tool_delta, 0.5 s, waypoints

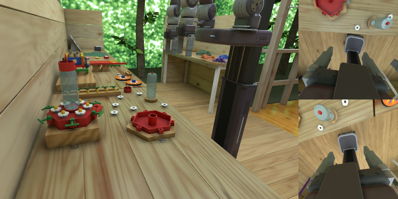R 135 120 1128, 0 100 0, -24 0 97, 94. L 172 96 885, 0 100 0, -24 0 97, 94. Base. Camera 405, 1 37 93, 100 -4 0

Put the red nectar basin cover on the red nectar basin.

R501499500 L501499500 B577512647
